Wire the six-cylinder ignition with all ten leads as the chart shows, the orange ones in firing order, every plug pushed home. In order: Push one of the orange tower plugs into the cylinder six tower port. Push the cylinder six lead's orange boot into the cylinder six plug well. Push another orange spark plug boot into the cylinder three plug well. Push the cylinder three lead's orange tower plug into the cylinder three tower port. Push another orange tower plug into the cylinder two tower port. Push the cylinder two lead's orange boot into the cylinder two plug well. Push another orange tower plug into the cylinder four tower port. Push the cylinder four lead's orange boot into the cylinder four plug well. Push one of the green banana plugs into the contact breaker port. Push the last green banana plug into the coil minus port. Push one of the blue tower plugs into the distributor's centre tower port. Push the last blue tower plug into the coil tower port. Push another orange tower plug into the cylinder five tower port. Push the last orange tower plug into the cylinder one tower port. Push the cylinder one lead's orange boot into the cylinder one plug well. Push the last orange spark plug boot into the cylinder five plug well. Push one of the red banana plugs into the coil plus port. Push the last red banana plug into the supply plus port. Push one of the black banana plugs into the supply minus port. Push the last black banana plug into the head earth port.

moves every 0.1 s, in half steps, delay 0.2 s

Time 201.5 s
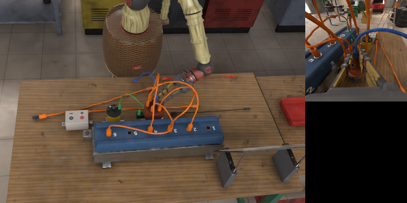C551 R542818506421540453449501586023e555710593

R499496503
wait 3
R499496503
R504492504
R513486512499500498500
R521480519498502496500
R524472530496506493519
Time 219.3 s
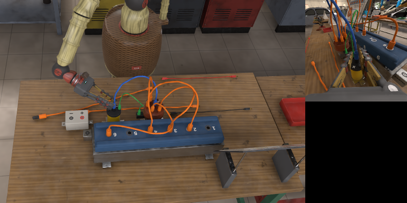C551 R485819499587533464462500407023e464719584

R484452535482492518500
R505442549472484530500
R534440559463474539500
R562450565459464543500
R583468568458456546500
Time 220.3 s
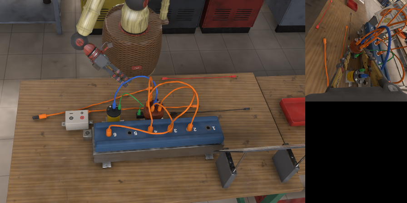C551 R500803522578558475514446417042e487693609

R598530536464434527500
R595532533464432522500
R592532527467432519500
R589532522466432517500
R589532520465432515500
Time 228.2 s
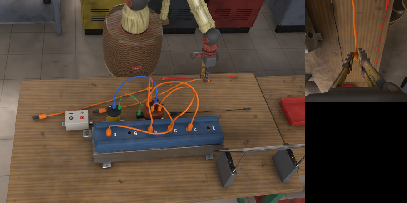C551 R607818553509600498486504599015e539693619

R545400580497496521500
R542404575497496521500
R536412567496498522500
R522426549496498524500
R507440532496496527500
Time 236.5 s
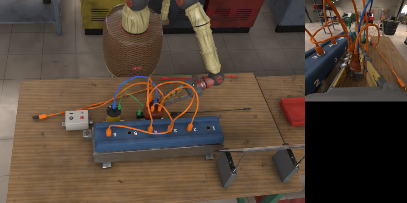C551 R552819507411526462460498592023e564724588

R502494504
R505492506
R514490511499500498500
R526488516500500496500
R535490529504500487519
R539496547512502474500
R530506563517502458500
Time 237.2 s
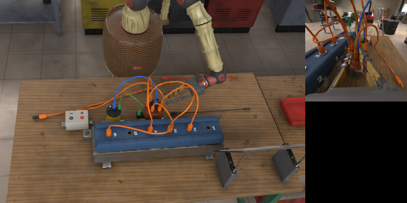C551 R554818509411527462460498592023e566723590

R512520577522502442500
R485530581527502433500
R459532579529502429500
R438536576532502426500
R426534571531504424500
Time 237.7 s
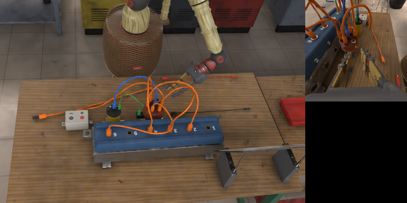C551 R561822526431566471460499592038e554704603

R422532564528504427500
R431526555527502437500
R439524548524502445500
R446528548521502449500
R451538549520502450500
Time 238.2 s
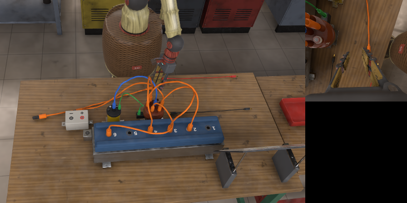C551 R543832545488599495461500592042e524688616

R463542543515502459500
R480542530509500473500
R491534518504500487500
R497526508503500496500
R499514503
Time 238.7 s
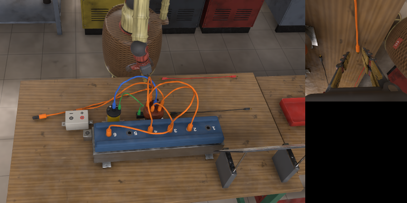C551 R533842555528595511462501593042e511692610

hold
hold
R497496504500500500482
R499500503498500501500
R498504501497498504500
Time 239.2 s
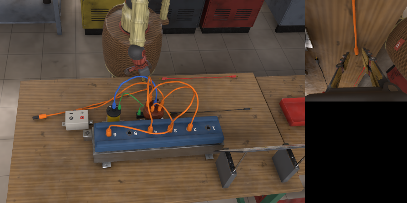C551 R532846556529595512462500593042e510694607

R499508503498496505500
R499508503
R499508503499496503500
R498508501
R498508501
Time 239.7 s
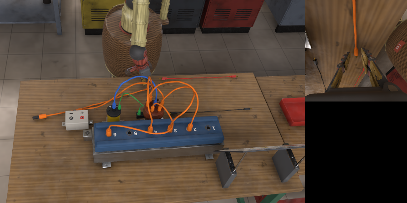C551 R532848557527596512461500592035e511695606

R499508503
R499508503
R498508501498500501500
R498508501
R499508503
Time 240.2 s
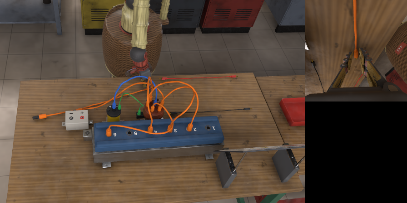C551 R533851557526596512459500591024e512696605

R499508503
R498508501
R498498501
hold
hold
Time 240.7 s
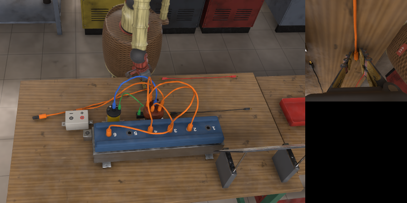C551 R533854557525596511459500591024e512697603

hold
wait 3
R498500501500500500476
hold
hold
R498500501499500498500
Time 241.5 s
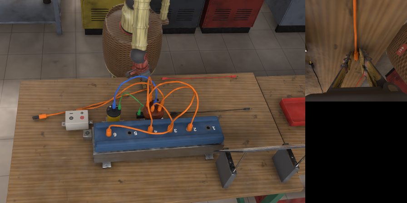C551 R533854557525596511460500591024e512697603

hold
hold
hold
hold
hold
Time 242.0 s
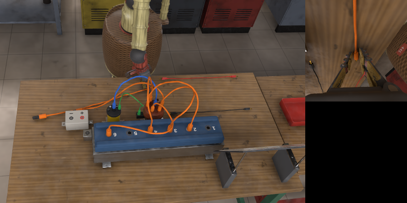C551 R532854557525596512460500592023e512698603

R498498501
hold
hold
hold
hold
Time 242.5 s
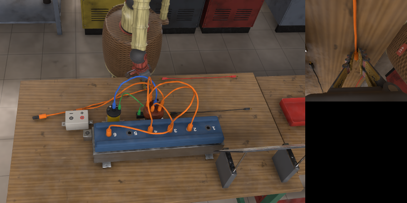C551 R532854557526596511460500591016e512698603

R499494503
R499488503
R503480505
R509476509
R519472515
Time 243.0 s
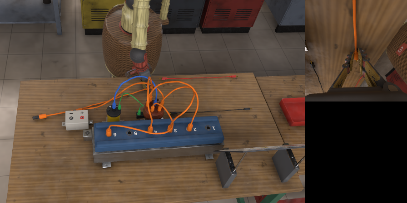C551 R532852557526596511460500591015e512697604

R530468523
R543466532
R555466542
R568464551
R578462557
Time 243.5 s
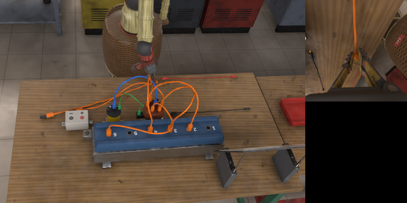C551 R541845563525596511460500592015e514692612

R590466567
R599470573
R606472577
R607472578
R605472579
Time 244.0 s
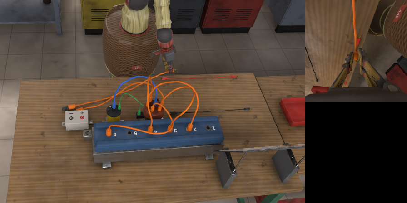C551 R565837580524597510460500592015e520685627

R603472576501498497500
R590472564496496502500
R574472545494494505500
R553472525489492510500
R534474505485490514500
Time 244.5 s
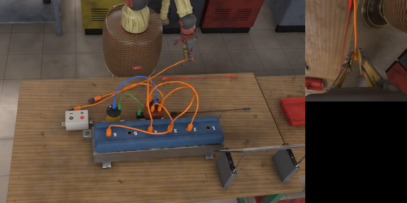C551 R591830599521597507458502591015e526681636

R512474483479488520500
R491474464474486524500
R468474440468484530500
R447474421463482534500
R432472404461482538500
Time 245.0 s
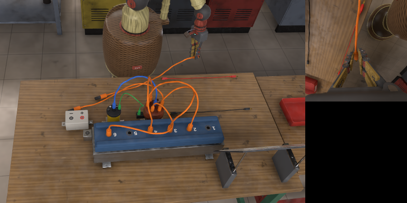C551 R596824595503599490447510584015e531678638

R421472392457480539500
R417474388457480539500
R416472390455480540500
R416472390456480542500
R417470392458478541500
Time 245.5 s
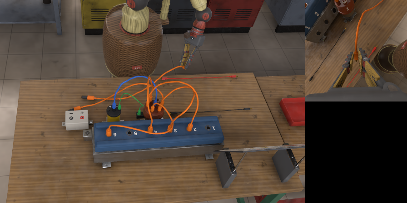C551 R577817567477586455428516567015e533680636

R420474395459480539500
R424478402460482536500
R432484409464482531500
R439488419471484528500
R447492430476488523500
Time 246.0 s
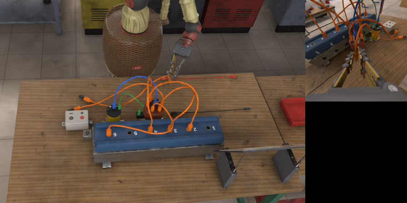C551 R557811538464553423413509548015e536686629

R454496440480490519500
R463500454485494514500
R470504466489496510500
R479506477494498505500
R486506485
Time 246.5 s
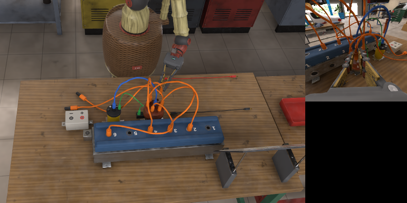C551 R546810520464532412408502538015e538695619

R489506492
R494504496
R496500500
hold
hold
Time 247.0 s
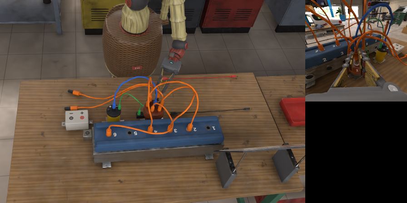C551 R544812517464529411407501537015e539698615

hold
hold
hold
hold
hold
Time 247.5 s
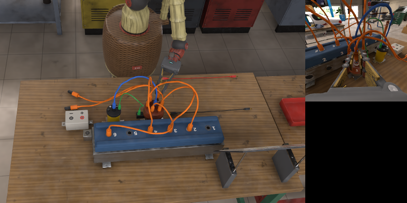C551 R544812517464530411407501538015e539698615

hold
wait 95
R498498501499500503500
R498500501497498504500
R499504503496498504500
R497504504494498505500
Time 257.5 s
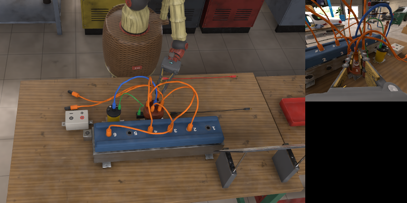C551 R544812517464529411407500538015e539698614

R499504503496500504500
R498504501
R497504499
R495504498
R496504500
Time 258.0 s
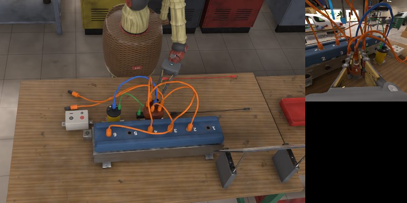C551 R544814517464525410407498537015e541701612

R496506502
R499506503
R499508503
R498510501
R498510501
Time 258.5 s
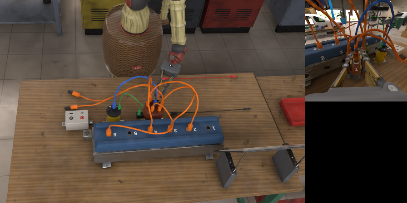C551 R544816516464525410407499537015e542703611

R498510501
R498512501
R498512501
R496514502
R496516502
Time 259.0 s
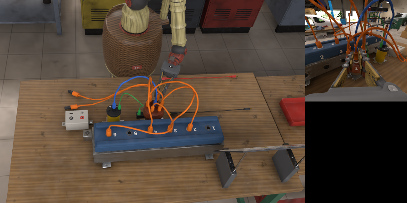C551 R544818516463524410407498537015e543705609

R496512502
R496512502
R496514502
R496516502
R498518501
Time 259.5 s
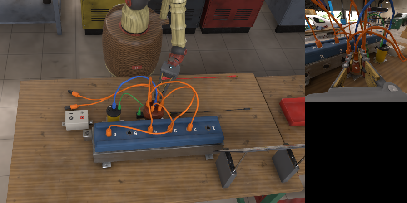C551 R544819516463523410407499537015e544706609

R498498501502500499500
R498498501504500500500
hold
hold
hold
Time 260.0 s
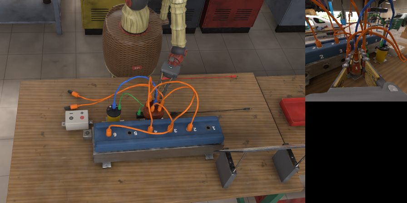C551 R544819516463523410407498538015e544706609

hold
R496498502504498498500
R496496502
hold
hold
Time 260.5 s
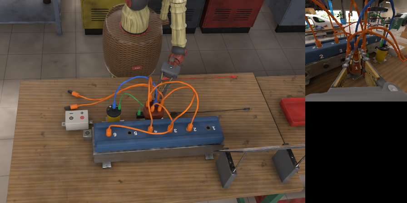C551 R544819516464524410407498537015e543705609

hold
R496494502500500500510
R496494502500500500508
hold
hold
hold
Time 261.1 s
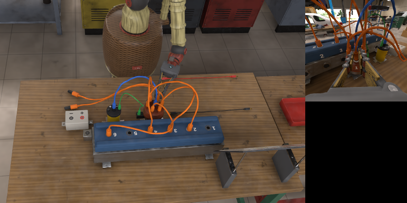C551 R544819516464525410407498537015e543704610

hold
hold
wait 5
R500496504
R503494510
R503490519
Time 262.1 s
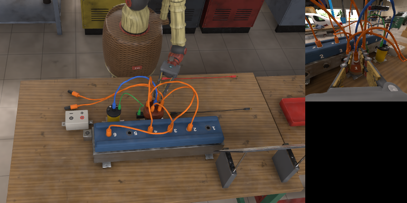C551 R544818516464525410407498537023e543704610

R504488530498502496500
R497486542497506490525
R485486555496514479500
R465486560493524468500
R445486559487534457500
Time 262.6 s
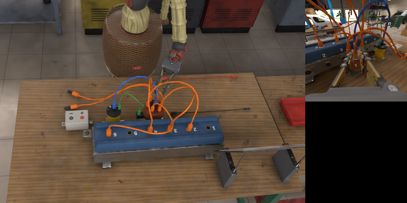C551 R544816523463526411408502538023e543702614

R429486551483542448500
R421482542479546445500
R420480532476550447500
R420480524472552449500
R423480516471552452500
